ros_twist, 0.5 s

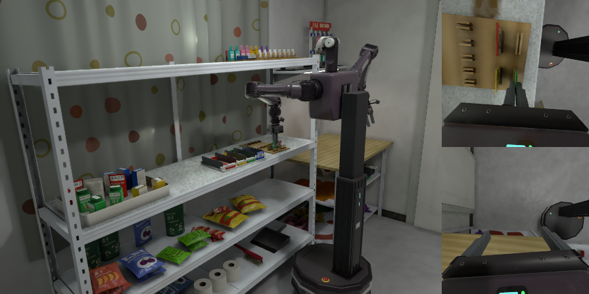R 72 -591 126, -29 -9 -95, -20 98 -4, 110. L 389 119 71, 0 0 -100, -100 0 0, 3. Base. Camera -1055 1798 633, 74 -62 -26, -65 -76 -5

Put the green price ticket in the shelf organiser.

right_twist: {linear: {x: -0.001, y: 0.000, z: 0.000}, angular: {x: 0.00, y: 0.00, z: 0.00}}
right_gripper: {position: 0.110}
left_twist: {linear: {x: 0.009, y: 0.066, z: 0.120}, angular: {x: -0.26, y: -0.11, z: 0.00}}
left_gripper: {position: 0.000}
cmd_vel: {linear: {x: 0.000, y: 0.000}, angular: {z: 0.000}}
